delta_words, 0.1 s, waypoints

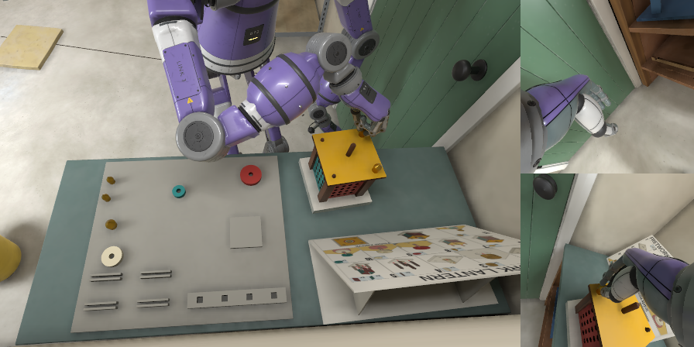R 261 571 425, 12 99 -6, 89 -14 -44, 1, tips 15 39 123, 24 55 125, 6 56 125, -10 41 61. L 321 1101 723, -8 100 2, -97 -8 24, 40, tips 15 -19 124, 21 -74 125, 4 -74 125, -12 -75 122. Base. Camera 1572, 2 89 46, 100 -2 0

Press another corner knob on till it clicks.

R down 11 cw 1 tipleft 1 close 1t500506498i499497499m501497499r500499500 L right 1 up 1 near 1 tipaway 0 open 1t500500500m500500500r500500500 B500500500
